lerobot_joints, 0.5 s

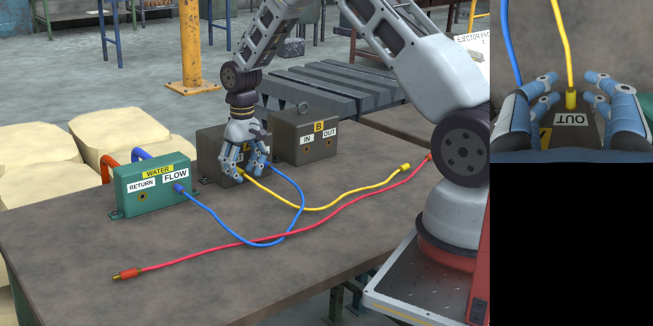R joints 14 46 96 0 40 -85, 824 -141 898, -3 0 -100, 33 94 0, 38, tips 19 -27 146, 18 27 146, -18 27 146, -18 -27 146. Torso joints 472. Camera 86 911 1490, 52 -75 -40, -82 -57 -1
{"j1.pos": 13.8, "j2.pos": 45.7, "j3.pos": 95.9, "j4.pos": -0.1, "j5.pos": 39.8, "j6.pos": -84.5, "grip.pos": 30, "thumb_x.pos": 18.7, "thumb_y.pos": -26.9, "thumb_z.pos": 146.3, "index_x.pos": 18.4, "index_y.pos": 27.1, "index_z.pos": 146.2, "middle_x.pos": -18.4, "middle_y.pos": 27.2, "middle_z.pos": 146.3, "ring_x.pos": -18.4, "ring_y.pos": -26.9, "ring_z.pos": 146.4, "t1.pos": 471.9}

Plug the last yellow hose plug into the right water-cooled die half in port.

{"j1.pos": 17.5, "j2.pos": 36.3, "j3.pos": 108.5, "j4.pos": 0.9, "j5.pos": 36.2, "j6.pos": -78.7, "grip.pos": 29, "thumb_x.pos": 18.7, "thumb_y.pos": -26.4, "thumb_z.pos": 146.2, "index_x.pos": 18.4, "index_y.pos": 26.1, "index_z.pos": 146.3, "middle_x.pos": -18.4, "middle_y.pos": 27.2, "middle_z.pos": 146.2, "ring_x.pos": -18.4, "ring_y.pos": -26.6, "ring_z.pos": 146.2, "t1.pos": 471.9}
